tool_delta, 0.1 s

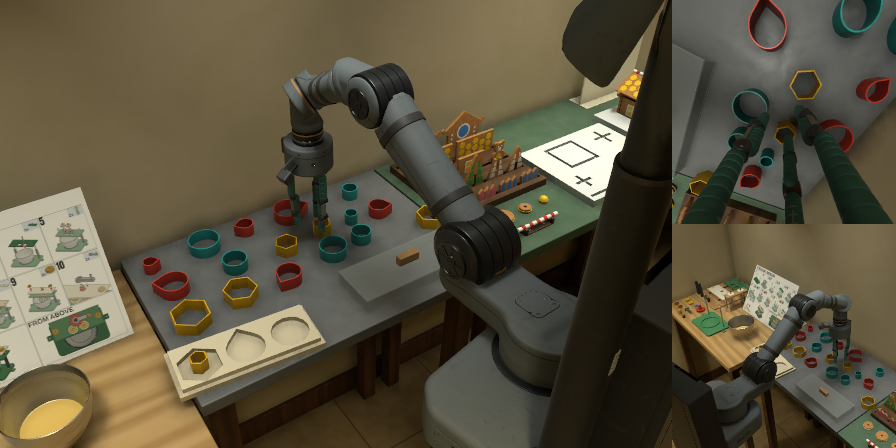R -71 879 1172, 0 100 -1, -98 0 -22, 46. Base. Camera 944, -1 61 80, 100 2 0

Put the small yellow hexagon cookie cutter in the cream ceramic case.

R473479508500500502500 B500500500
